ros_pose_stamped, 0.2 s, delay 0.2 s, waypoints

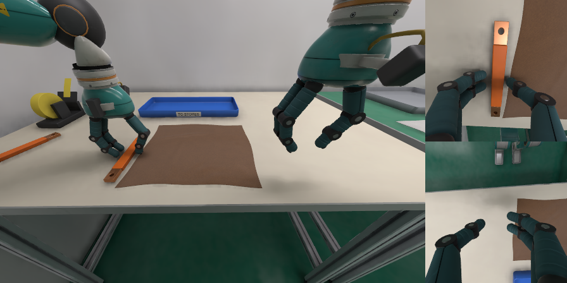R 391 -155 96, 1 0 -100, 0 100 0, 37, tips 0 -28 146, 12 27 147, -12 27 147. L 470 207 17, 1 1 -100, 1 -100 -1, 34, tips 0 26 145, 12 -25 146, -12 -25 146. Base. Head 0 34. Camera 195 0 226, 83 0 -56, 0 -100 0
right_pose: {position: {x: 0.3907, y: -0.1545, z: 0.0959}, orientation: {x: 0.001, y: 1.000, z: 0.001, w: 0.004}}
right_gripper: {position: 0.0373}
right_thumb: {thumb_x: 0.0000, thumb_y: -0.0279, thumb_z: 0.1456}
right_index: {index_x: 0.0115, index_y: 0.0266, index_z: 0.1466}
right_middle: {middle_x: -0.0115, middle_y: 0.0266, middle_z: 0.1466}
left_pose: {position: {x: 0.4696, y: 0.2069, z: 0.0172}, orientation: {x: -1.000, y: -0.007, z: -0.004, w: 0.006}}
left_gripper: {position: 0.0336}
left_thumb: {thumb_x: 0.0000, thumb_y: 0.0259, thumb_z: 0.1454}
left_index: {index_x: 0.0115, index_y: -0.0246, index_z: 0.1463}
left_middle: {middle_x: -0.0115, middle_y: -0.0248, middle_z: 0.1463}
base: {forward: 0.0000, left: 0.0000, turn_left: 0.000}
head: {pan: 0.001, tilt: 0.600}

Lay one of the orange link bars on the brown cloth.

right_pose: {position: {x: 0.3910, y: -0.1544, z: 0.0961}, orientation: {x: 0.001, y: 1.000, z: 0.000, w: 0.000}}
right_gripper: {position: 0.0376}
right_thumb: {thumb_x: 0.0000, thumb_y: -0.0277, thumb_z: 0.1452}
right_index: {index_x: 0.0115, index_y: 0.0265, index_z: 0.1463}
right_middle: {middle_x: -0.0115, middle_y: 0.0265, middle_z: 0.1463}
left_pose: {position: {x: 0.4695, y: 0.2068, z: 0.0165}, orientation: {x: -1.000, y: -0.002, z: -0.004, w: 0.010}}
left_gripper: {position: 0.0202}
left_thumb: {thumb_x: 0.0000, thumb_y: 0.0192, thumb_z: 0.1455}
left_index: {index_x: 0.0115, index_y: -0.0178, index_z: 0.1463}
left_middle: {middle_x: -0.0115, middle_y: -0.0180, middle_z: 0.1463}
base: {forward: -0.0003, left: 0.0000, turn_left: 0.001}
